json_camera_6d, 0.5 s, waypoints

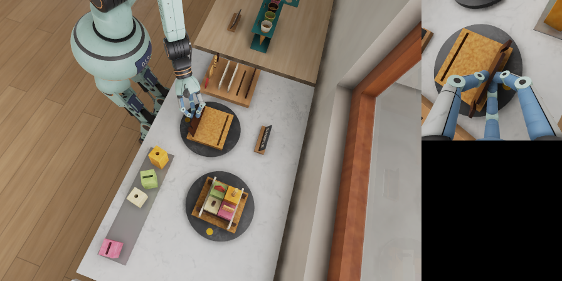R -63 -100 965, 20 84 50, -88 -7 47, 2, tips 0 -13 146, 7 5 145, -5 4 146. Base. Camera 1734, 7 -41 -91
{"arm": {"position": [-0.063, -0.100, 0.965], "rotation": [-0.431, 0.531, -0.730, -0.880, -0.067, 0.471], "gripper": 0.002, "thumb": [0.000, -0.013, 0.146], "index": [0.007, 0.005, 0.145], "middle": [-0.005, 0.004, 0.146]}, "base": [0.000, 0.000, 0.000]}

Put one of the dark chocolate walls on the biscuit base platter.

{"arm": {"position": [-0.063, -0.098, 0.968], "rotation": [-0.386, 0.539, -0.749, -0.915, -0.121, 0.385], "gripper": 0.000, "thumb": [0.000, -0.003, 0.141], "index": [-0.003, -0.001, 0.139], "middle": [0.005, -0.003, 0.138]}, "base": [0.000, 0.000, 0.000]}
